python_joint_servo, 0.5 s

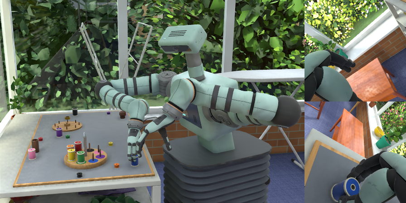R joints 93 44 -79 133 70 -81 90, 390 25 45, 0 0 -100, 65 76 0, 25, tips 12 17 105, 20 55 105, 6 54 105. L joints -25 103 59 124 111 -82 66, 452 360 212, 0 0 -100, -100 0 0, 81, tips 13 10 103, 18 -89 104, 3 -90 105. Torso joints 140. Base. Camera 871 1299 634, -39 -89 -25, -92 40 0
right.servo_j([1.621, 0.775, -1.375, 2.322, 1.223, -1.412, 1.566])
right.gripper.move(0.025)
right.move_thumb(0.012, 0.017, 0.105)
right.move_index(0.020, 0.055, 0.105)
right.move_middle(0.006, 0.054, 0.105)
left.servo_j([-0.431, 1.792, 1.030, 2.170, 1.932, -1.433, 1.152])
left.gripper.move(0.081)
left.move_thumb(0.013, 0.010, 0.103)
left.move_index(0.018, -0.089, 0.104)
left.move_middle(0.003, -0.090, 0.105)
torso.move(0.140)
base.move(0.000, 0.000, 0.000)

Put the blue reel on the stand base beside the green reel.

right.servo_j([1.691, 0.896, -1.294, 2.261, 1.396, -1.315, 1.370])
right.gripper.move(0.008)
right.move_thumb(0.013, 0.029, 0.103)
right.move_index(0.019, 0.048, 0.104)
right.move_middle(0.005, 0.051, 0.104)
left.servo_j([-0.431, 1.793, 1.030, 2.170, 1.932, -1.433, 1.153])
